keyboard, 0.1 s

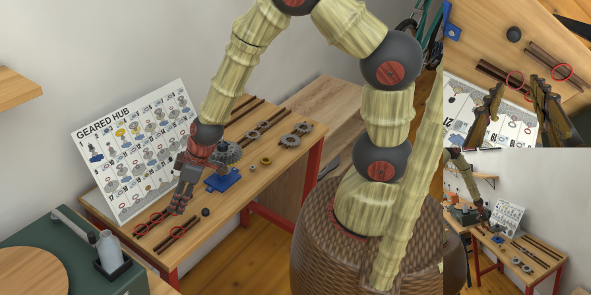R -132 861 891, -33 94 7, -5 5 -100, 48. Base. Camera 919, 0 60 80, 100 1 0

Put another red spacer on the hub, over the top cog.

> f1 s1 k1 e4 j1
